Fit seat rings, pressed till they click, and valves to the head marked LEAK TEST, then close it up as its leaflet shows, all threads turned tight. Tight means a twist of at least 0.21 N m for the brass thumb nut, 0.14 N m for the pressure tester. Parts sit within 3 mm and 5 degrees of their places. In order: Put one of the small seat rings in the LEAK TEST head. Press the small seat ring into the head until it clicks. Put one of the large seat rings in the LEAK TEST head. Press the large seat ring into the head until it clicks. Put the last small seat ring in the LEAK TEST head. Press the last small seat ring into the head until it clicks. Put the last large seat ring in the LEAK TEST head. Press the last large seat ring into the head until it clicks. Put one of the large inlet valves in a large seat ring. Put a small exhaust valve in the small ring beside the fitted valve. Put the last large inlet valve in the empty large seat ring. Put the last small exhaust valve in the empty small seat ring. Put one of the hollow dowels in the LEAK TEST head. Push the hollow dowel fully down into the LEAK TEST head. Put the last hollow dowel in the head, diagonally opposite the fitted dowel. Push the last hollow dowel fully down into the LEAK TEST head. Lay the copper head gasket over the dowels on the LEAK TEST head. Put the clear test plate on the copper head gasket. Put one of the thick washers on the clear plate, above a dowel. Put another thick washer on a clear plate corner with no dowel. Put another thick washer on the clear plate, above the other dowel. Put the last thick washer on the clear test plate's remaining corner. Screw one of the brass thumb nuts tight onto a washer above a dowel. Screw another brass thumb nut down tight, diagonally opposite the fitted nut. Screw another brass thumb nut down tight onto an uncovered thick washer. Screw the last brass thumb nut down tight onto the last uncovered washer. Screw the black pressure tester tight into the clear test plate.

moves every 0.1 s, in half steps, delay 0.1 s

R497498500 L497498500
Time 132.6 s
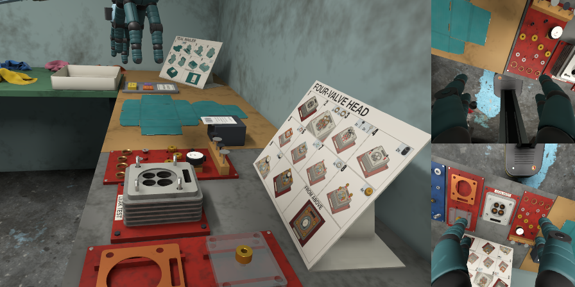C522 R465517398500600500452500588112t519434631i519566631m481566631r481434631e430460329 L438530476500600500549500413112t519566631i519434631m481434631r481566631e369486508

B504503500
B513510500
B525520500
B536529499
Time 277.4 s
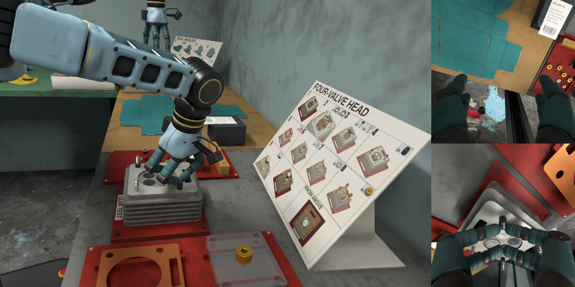C522 R483579389478596517438500421004t519490609i519510609m481507608r481493609e436503335 L451530527500600500548500412112t519566631i519434631m481434631r481566631e379487551

Rt500505497i500493496
Rr500504497
R497500500
R497502500
R497506500
R497512500
R497516500
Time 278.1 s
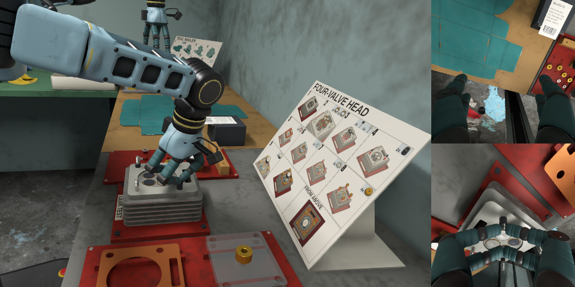C522 R483579389479596517438500421002t519491609i519509609m481506607r481494608e436503335 L450530527500600500548500412112t519566631i519434631m481434631r481566631e379487551

R497520500
R497524500
R497526500
R497524500
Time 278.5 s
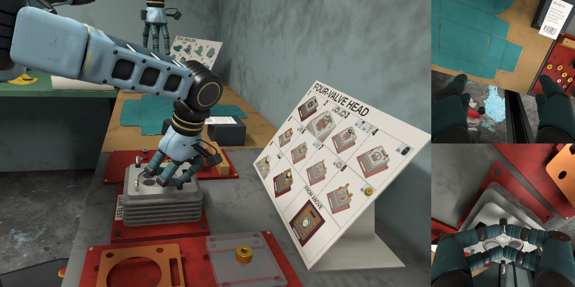C522 R483580389480597516438500422002t519491607i519510607m481506607r481494608e436504336 L450530527500600500548500412112t519566631i519434631m481434631r481566631e379487551

R497526500
hold
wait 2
R496514498t500502500i500496500m500498499r500502499
R496506498t500500501i500500501m500500501r500500501
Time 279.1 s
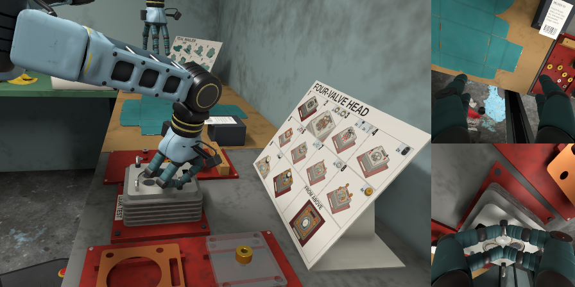C522 R483581389480597516438500422002t519492606i519510606m481506607r481494608e436505336 L450530527500600500548500412112t519566631i519434631m481434631r481566631e379487550

R496502498t500498500i500502500m500502500r500498500
R496498498t500496500i500504500m500504499r500496499
R496496498t500493501i500507501m500509500r500492500
Rt500492502i500508502r500492500
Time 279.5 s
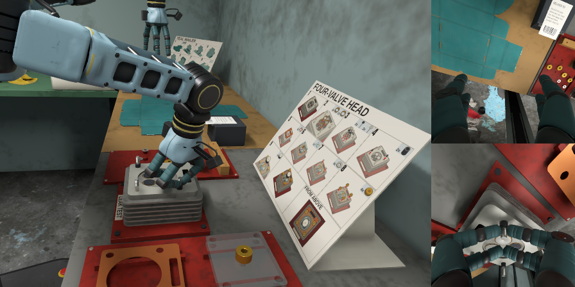C522 R483581389479596517438500422007t518489606i519513606m481508608r481491608e436504335 L451530527500600500548500413112t519566631i519434631m481434631r481566631e379487551

Rt500495502i500504502m500507501r500494501
Rt500498502i500500502r500496501
hold
hold
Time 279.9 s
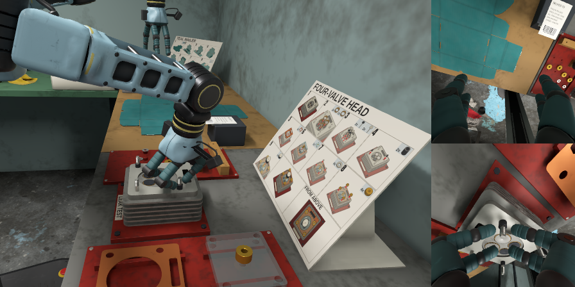C522 R483581389478596517438500422017t518483609i519517609m481516609r481484609e436504335 L451530527500600500548500412112t519566631i519434631m481434631r481566631e379487551

R497494500
R496490501
R496488501
R499490501
R499494501
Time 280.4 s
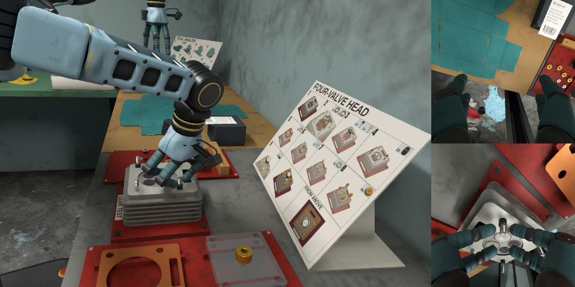C522 R483580389478596517438500422017t518483609i519516609m481516609r481484609e436503335 L451530527500600500548500412112t519566631i519434631m481434631r481566631e379487551

hold
hold
Rt500505500i500495500m500495500r500505500
hold
Rt500505500r500505500
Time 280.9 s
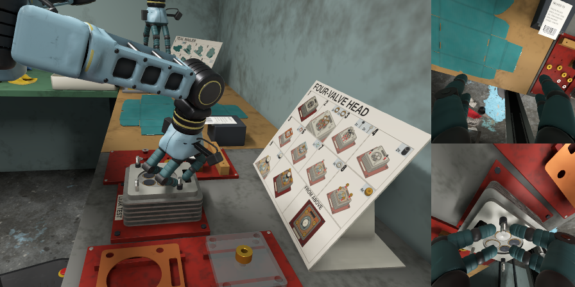C522 R483579389478596517438500422013t518485609i519515609m481515609r481485609e436503335 L451530527500600500548500412112t519566631i519434631m481434631r481566631e379487551

Rt500505500i500495500m500495500r500505500
Rt500505500i500495500m500495500r500505500
Rt500505500i500500501r500505500
Rt500500499i500501500m500495501r500505500
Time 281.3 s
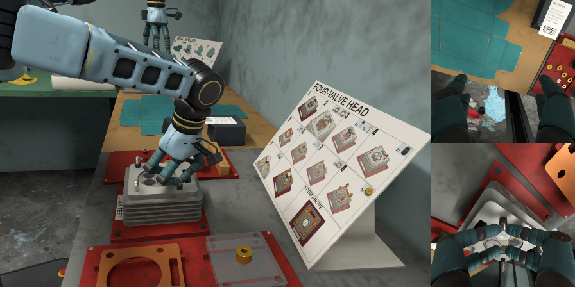C522 R483579389478596517438500422004t519490610i519510609m481509609r481491609e436503335 L451530527500600500548500412112t519566631i519434631m481434631r481566631e379487551

Rt500501499i500499499m500497500r500502500
Rt500502498i500495497m500499499r500501498
Rt500504497i500493496m500497496r500503496
Rt500505496i500492495m500496495r500505495
R497498500
Rt500505497
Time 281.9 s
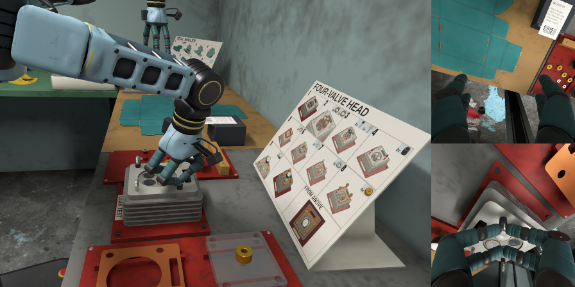C522 R483579389478596517438500421002t519491609i519510609m481506607r481494607e436504335 L451530527500600500548500412112t519566631i519434631m481434631r481566631e379487551

R497500500
R497502500
R497508500
R497512500
R497518500
R497522500
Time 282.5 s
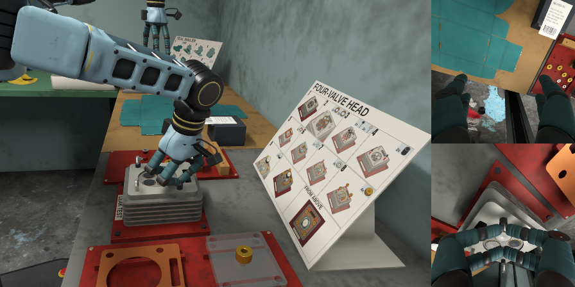C522 R483580389479596517438500422002t519491608i519510608m481506607r481494607e436504335 L450530527500600500548500412112t519566631i519434631m481434631r481566631e379487551

R497526500
R497528497
R497530497
R497530497
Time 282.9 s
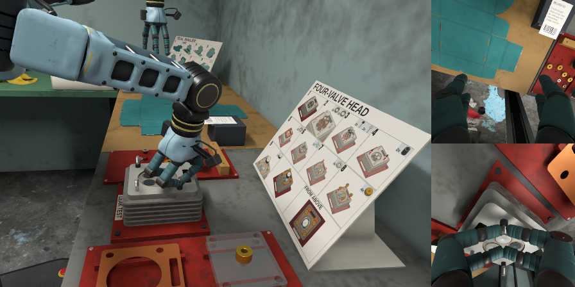C522 R483581389480597516438501422002t518492606i519510606m481506607r481494607e436505336 L450530527500600500548500412112t519566631i519434631m481434631r481566631e379487551

R497528497t500502501i500495500m500499499r500502499
hold
hold
hold
R497514497t500502501i500496501m500499499r500501499
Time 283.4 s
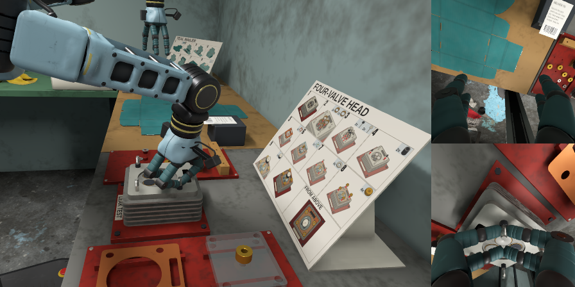C522 R483582389481597516438500422003t518492606i519511605m481507607r481494607e436505336 L450530527500600500548500412112t519566631i519434631m481434631r481566631e379487550

R497506497t500501501i500499501m500499500r500501500
R497498497t500499500i500501500m500501500r500499500
R497494497t500497500i500503500m500503500r500497500
R497494497t500495500i500505500m500505500r500495500
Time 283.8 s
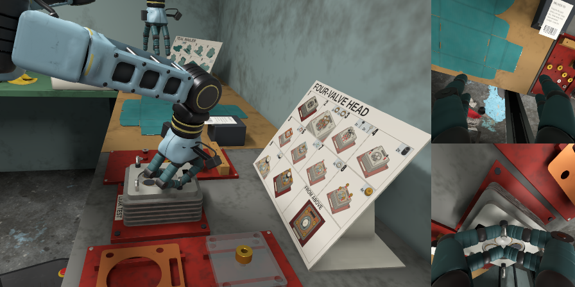C522 R483582389479597516438500422004t518491606i519511606m481508608r481493608e436505336 L451530527500600500548500412112t519566631i519434631m481434631r481566631e379487550

R496492498
Ri500502500m500505500r500495500
Rt500498502i500500502m500505501r500494501
Rt500498502i500500503
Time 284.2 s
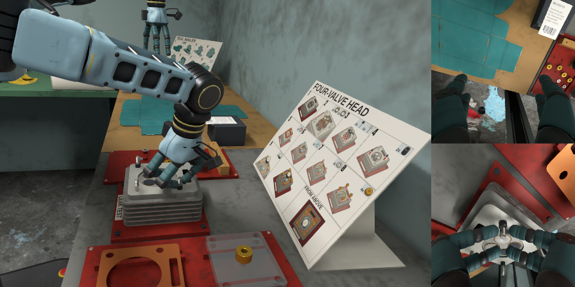C522 R483581389479596517438500422012t518487606i519515606m481512608r481488608e436504335 L451530527500600500548500412112t519566631i519434631m481434631r481566631e379487551

R499500501t500498502i500501503m500503501
Rt500498501
R497496500t500493501i500506501m500507501r500493501
R497480500t500491501i500509501m500509501r500491501
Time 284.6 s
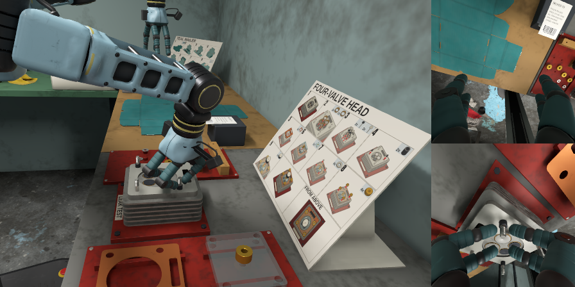C522 R483581389478596517438500422015t518484608i519516608m481516609r481484609e436504335 L451530527500600500548500412112t519566631i519434631m481434631r481566631e379487551

R497464494499504499500
R499458473496514496500
R504466444493526493500
R508486407489542488500e461432482
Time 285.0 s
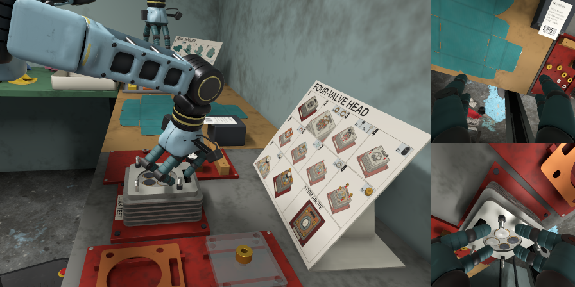C522 R483576386480597517435500424032t518476609i519524609m481524609r481476610e433498334 L451530527500600500548500412112t519566631i519434631m481434631r481566631e379487551

R511508379483556485500e458434485
R512530362479562484500
R512546359478564485500
R510558369478560488500
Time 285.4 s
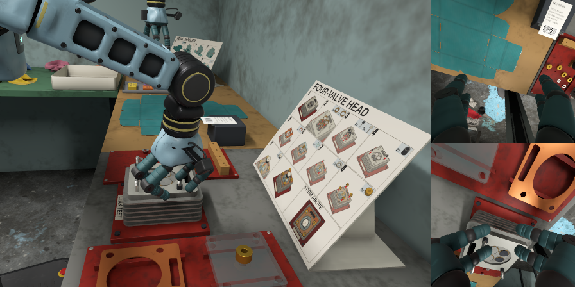C522 R486578366493599512414500449033t518476609i519525609m481524609r481476610e427487332 L450530527500600500548500412112t519566631i519434631m481434631r481566631e379487551

R508566384479554492500
R506566414483538494500
R503560445487524495500
R499540473492512497500
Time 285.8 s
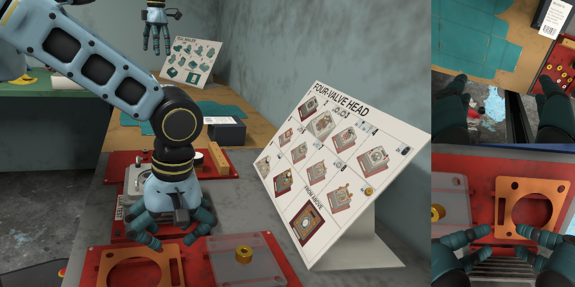C522 R488589347499600502403500476033t518476609i519525609m481524609r481476610e428489332 L451530527500600500548500412112t519566631i519434631m481434631r481566631e379487551

hold
hold
R496500501500500500500
hold
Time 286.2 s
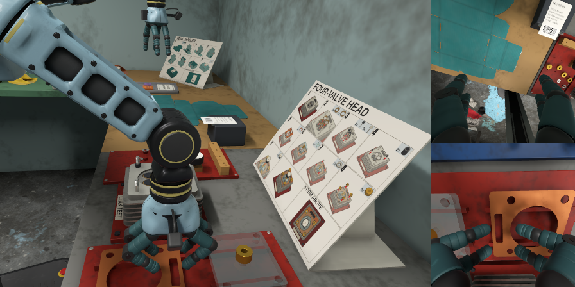C522 R488593345500600500402500480033t518476609i519525609m481524609r481476610e429490332 L451530527500600500548500412112t519566631i519434631m481434631r481566631e379487551

hold
R500508500
R501518501500498500500
R501526501
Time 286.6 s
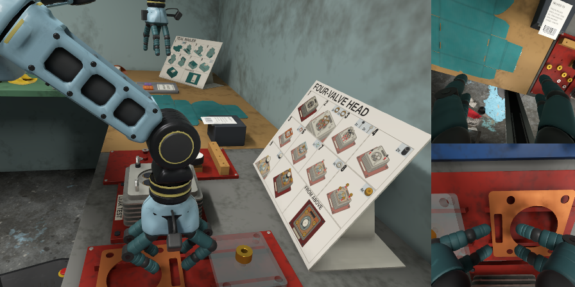C522 R488594345500600500402500480033t518476609i519525609m481524609r481476610e429491332 L451530527500600500548500412112t519566631i519434631m481434631r481566631e379487551

R501526501
R499522501
R497514500
R497506500
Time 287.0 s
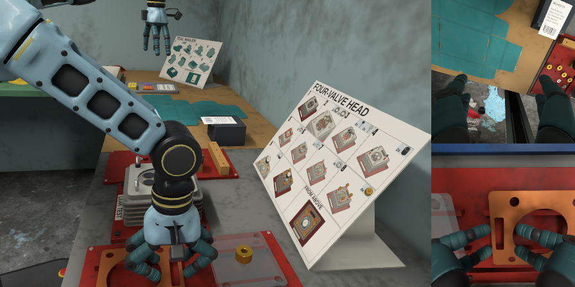C522 R488598345500600500402500479033t518476609i519525609m481524609r481476610e430494332 L451530527500600500548500412112t519566631i519434631m481434631r481566631e379487551

hold
hold
hold
Rt500505500i500495500m500495500r500504500
hold
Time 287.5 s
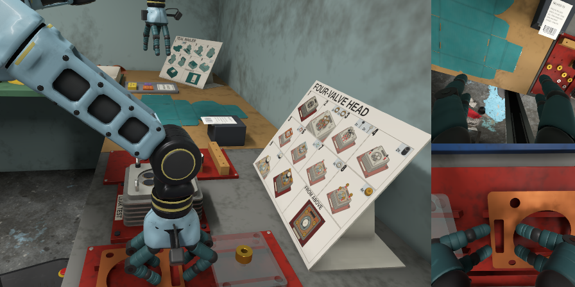C522 R488599345500600500402500479031t518476609i519524609m481524609r481476610e431494332 L451530527500600500548500412112t519566631i519434631m481434631r481566631e379487551

Rt500505500i500495500m500495500r500506500
Rt500499500i500494500m500494500r500506500
Rt500502499i500497498m500497498r500502499
Rt500503498i500494496m500494496r500505497
Rt500505497i500493495m500493495r500507495
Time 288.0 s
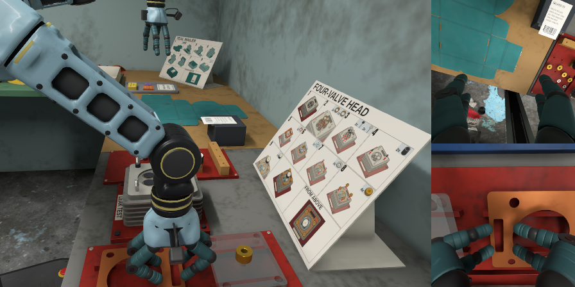C522 R488599345500600500402500479026t518479609i519522610m481522610r481479609e430494332 L451530527500600500548500412112t519566631i519434631m481434631r481566631e379487551

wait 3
R497486500
R497468503
R498442510
R498422521
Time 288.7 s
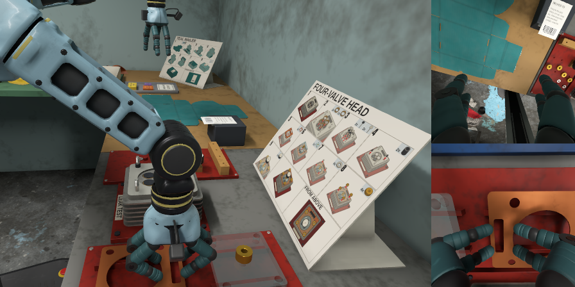C522 R488595345500600500402500479026t518479609i519522610m481522610r481479609e429491332 L451530527500600500548500412112t519566631i519434631m481434631r481566631e379487551

R497406552
R497400583
R497410616
R497426636
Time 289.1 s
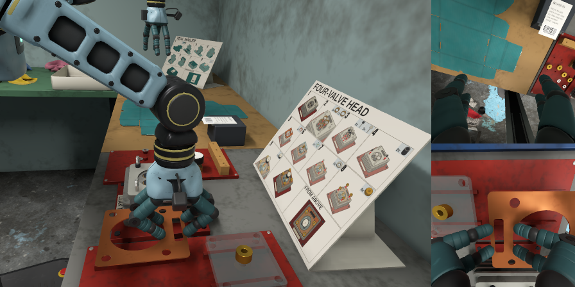C522 R488579357500600500402500479026t518479609i519522610m481522610r481479609e427485332 L450530527500600500548500412112t519566631i519434631m481434631r481566631e379487551

R498446648
R497464653
R497482650
R497496641
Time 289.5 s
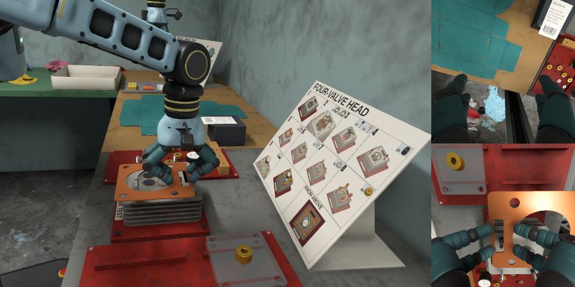C522 R488572382500600499402500479026t518479609i519522610m481522610r481479609e433495334 L451530527500600500548500412112t519566631i519434631m481434631r481566631e379487551

R497512613
R498520582
R496518545
hold
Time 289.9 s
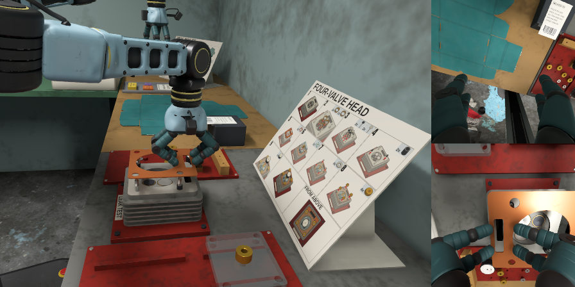C522 R488575398500600500402500479026t518479609i519522610m481522610r481479609e440512339 L451530527500600500548500412112t519566631i519434631m481434631r481566631e379487551

R496502504
hold
hold
R497500500499500499500
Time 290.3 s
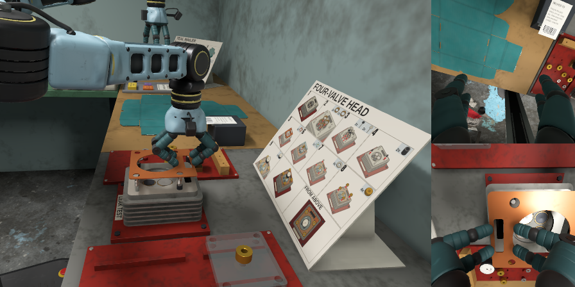C522 R488575399500600500402500479026t518479609i519522610m481522610r481479609e440513339 L451530527500600500548500412112t519566631i519434631m481434631r481566631e379487551

R499502501e504496502
R497508500497500497500e504502504
R497514500e503504503
R497520500
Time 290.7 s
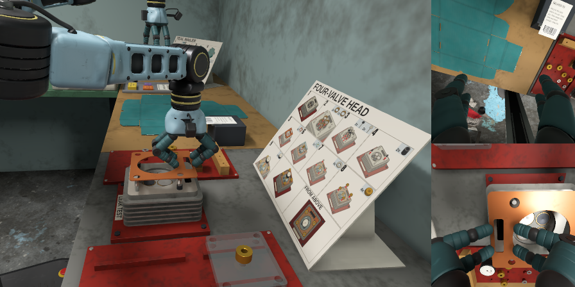C522 R488577399501600499402501479026t518479609i519522610m481522610r481479609e440513340 L451530527500600500548500412112t519566631i519434631m481434631r481566631e379487551

R497520500
R497516500
R496510501
R496504501
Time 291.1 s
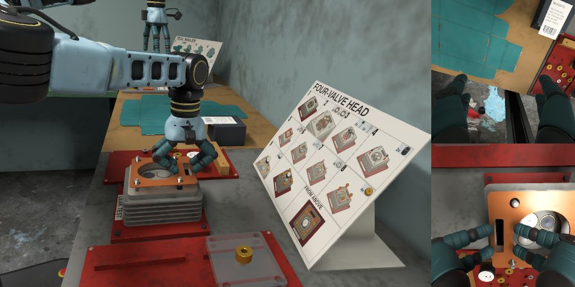C522 R488580399501600499402501479026t518479609i519522610m481522610r481479609e440514340 L451530527500600500548500412112t519566631i519434631m481434631r481566631e379487551

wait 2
R497498500
R497500500
R497502500
R496504501
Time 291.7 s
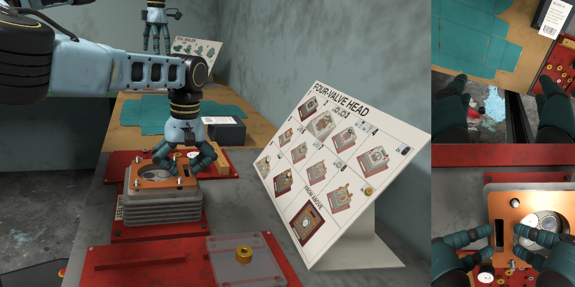C522 R488581399501600499402501479026t518479609i519522610m481522610r481479609e440514340 L451530527500600500548500412112t519566631i519434631m481434631r481566631e379487551

R496506501
R496508501
R499508501
R499508501
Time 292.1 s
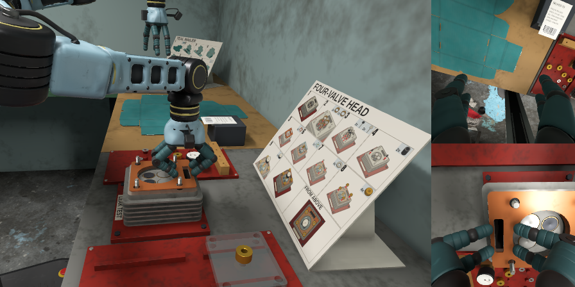C522 R488582399501600499402501479026t518479609i519522610m481522610r481479609e440514340 L451530527500600500548500412112t519566631i519434631m481434631r481566631e379487551

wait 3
Rt500503499i500494497m500494497r500505498
Rt500501500i500498499m500498499r500502499
Rt500499500i500501500m500501500r500499500
Rt500497500i500504500m500503500r500497500
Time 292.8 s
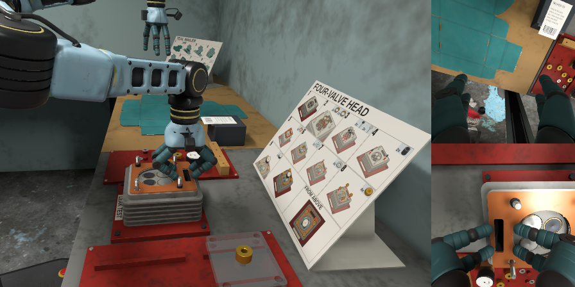C522 R488583399501600499402501479026t518479609i519522610m481522610r481479609e440515340 L451530527500600500548500412112t519566631i519434631m481434631r481566631e379487551

Rt500495501i500505501m500505501r500495501
Ri500505502m500506502r500495502
Ri500503501
Ri500501500m500502501
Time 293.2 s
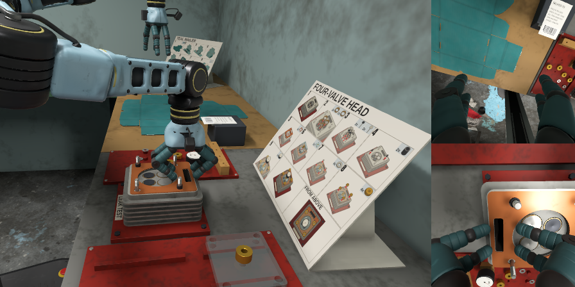C522 R488583399501600499402501479035t518474610i519526611m481526611r481475610e440515340 L451530527500600500548500412112t519566631i519434631m481434631r481566631e379487551

Rm500500499
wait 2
R497490500t500488511i500513512m500513512r500487512
R497480500t500479519i500525520m500526520r500475520
R499470499t500464519i500536518m500536519r500464518
R499472496500498503500t500471511i500535511m500535511r500470510
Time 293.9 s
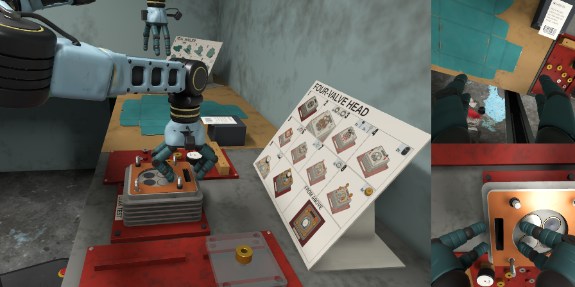C522 R488581399501600499402501479063t519459624i519538624m481538624r481459625e441514340 L451530527500600500548500412112t519566631i519434631m481434631r481566631e379487551

R505474485i500528502m500530502
R512468475500500500500t500493500i500510500m500514499
R518466466i500501500m500502500
R521468461i500496501m500496501
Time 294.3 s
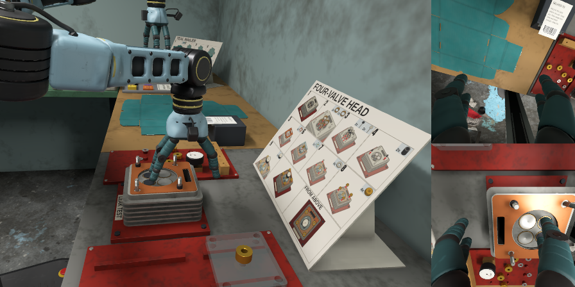C522 R490576396500600499402500478112t519435631i519570631m481570630r481434631e440511339 L451530527500600500548500412112t519566631i519434631m481434631r481566631e379487551

R528474451
R532482441
R540490434500500500500
R540496432
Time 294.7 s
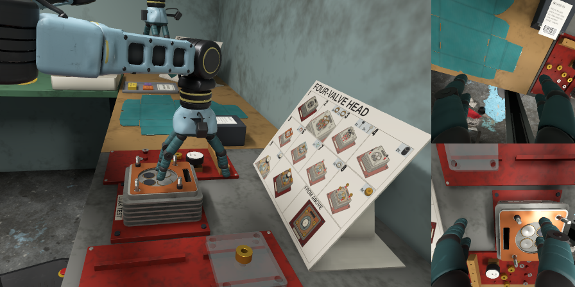C522 R495572388500600499402500479112t519434631i519566632m481566631r481434631e438507337 L451530527500600500548500412112t519566631i519434631m481434631r481566631e379487551

R540500432
R538504433
R540508432
R540512432
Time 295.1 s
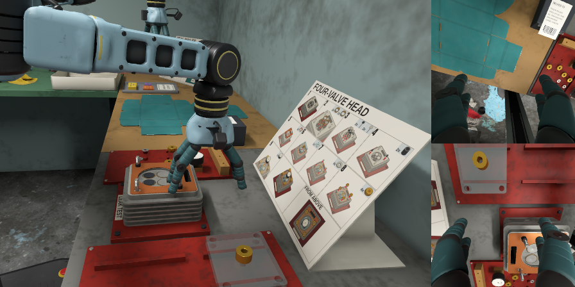C522 R502573376500600499402500478112t519434631i519566632m481566631r481434631e438506337 L451530527500600500548500412112t519566631i519434631m481434631r481566631e379487551

R538514433
R537518434500502500500
R535522439
R534526440
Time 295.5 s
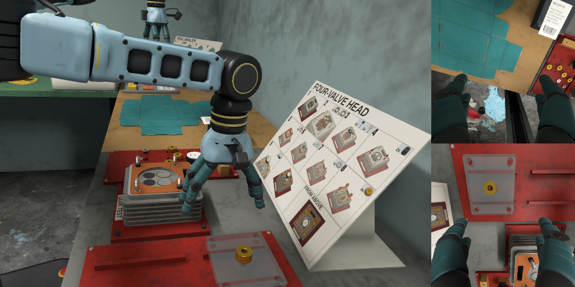C522 R509575364499600500402499479112t519434631i519566632m481566631r481434631e439509338 L451530527500600500548500412112t519566631i519434631m481434631r481566631e379487551

R531530446500500497500
R529532450
R522530459
R515530472
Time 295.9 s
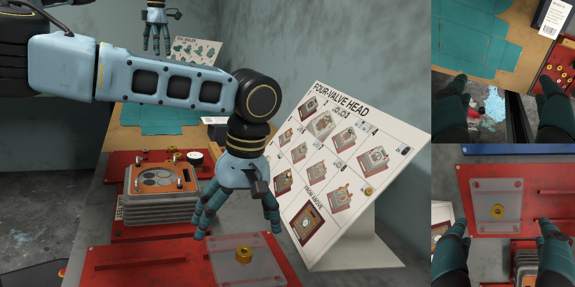C522 R515581355500600501402500479112t519434631i519566632m481566631r481434631e441514340 L451530527500600500548500412112t519566631i519434631m481434631r481566631e378487551

R507528482
R505526487
R502518493
R500508497
